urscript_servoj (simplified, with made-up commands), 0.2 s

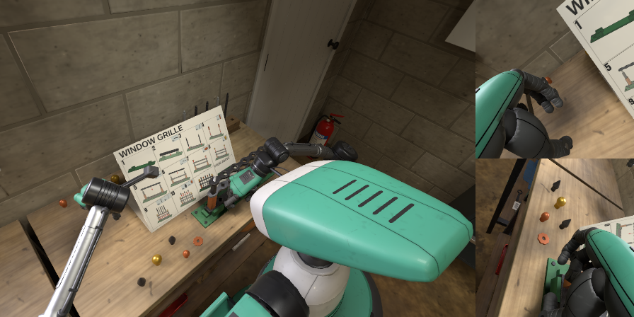R joints 74 65 -47 141 97 -73 -2, 343 -86 127, -1 0 -100, 26 97 -1, 25, tips 16 19 106, 16 75 108, 6 43 74, -10 40 66, -22 39 60. L joints 127 69 -90 119 79 -79 50, 523 235 213, 1 -2 -100, -100 1 -1, 39, tips 15 -20 124, 24 -74 126, 7 -74 125, -10 -40 66, -21 -39 59. Torso joints 158. Base. Camera 98 322 815, 41 -57 -71, -71 -69 15
right: servoj([1.2929, 1.1287, -0.8171, 2.4657, 1.6880, -1.2730, -0.0369])
right: rq_move(189)
right: set_thumb([0.016, 0.019, 0.106])
right: set_index([0.016, 0.075, 0.108])
right: set_middle([0.006, 0.043, 0.074])
right: set_ring([-0.010, 0.040, 0.066])
right: set_little([-0.022, 0.039, 0.060])
left: servoj([2.2156, 1.2109, -1.5792, 2.0738, 1.3842, -1.3860, 0.8795])
left: rq_move(151)
left: set_thumb([0.015, -0.020, 0.124])
left: set_index([0.024, -0.074, 0.126])
left: set_middle([0.007, -0.074, 0.125])
left: set_ring([-0.010, -0.040, 0.066])
left: set_little([-0.021, -0.039, 0.059])
set_torso([0.158])
set_base([0.000, 0.000, 0.0000])

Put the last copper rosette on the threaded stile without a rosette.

right: servoj([1.2807, 0.9484, -0.9615, 2.4574, 1.4169, -1.2623, 0.1397])
right: set_middle([0.006, 0.043, 0.073])
right: set_little([-0.021, 0.039, 0.059])
left: servoj([2.2155, 1.2120, -1.5789, 2.0740, 1.3851, -1.3851, 0.8790])
left: rq_move(150)
left: set_ring([-0.010, -0.041, 0.065])
left: set_little([-0.021, -0.038, 0.059])
